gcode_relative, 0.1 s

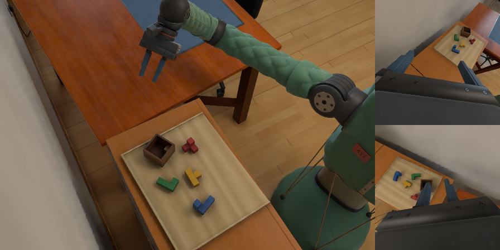R 580 -642 319, 71 18 -68, 39 -91 16, 33. L 747 5 311, 26 -78 -57, -95 -30 -2, 110. Camera 979 -54 1216, -35 -37 -86, -72 69 0

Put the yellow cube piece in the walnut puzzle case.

T1 G91 G1 X-0.3 Y15.5 Z-11.7 A-6.0 B-0.2 C4.3 S33.4
T2 G91 G1 X0.0 Y0.1 Z0.0
